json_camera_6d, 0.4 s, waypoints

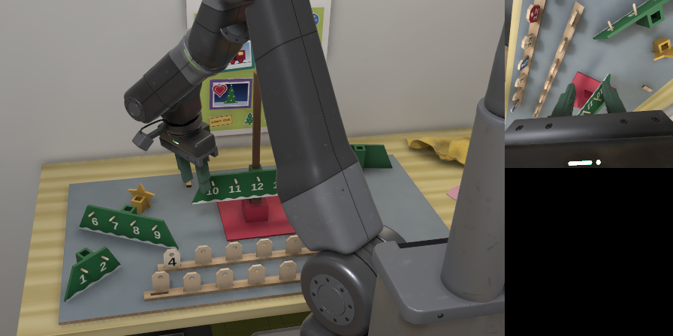R -108 24 1235, 11 78 62, -71 -38 59, 42. Base. Camera 838, 1 -85 -53
{"arm": {"position": [-0.108, 0.024, 1.235], "rotation": [-0.696, 0.506, -0.509, -0.710, -0.377, 0.595], "gripper": 0.042}, "base": [0.000, 0.000, 0.000]}

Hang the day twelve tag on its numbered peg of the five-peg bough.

{"arm": {"position": [-0.115, 0.103, 1.195], "rotation": [-0.184, 0.378, -0.907, -0.982, -0.103, 0.156], "gripper": 0.042}, "base": [0.000, 0.000, 0.000]}
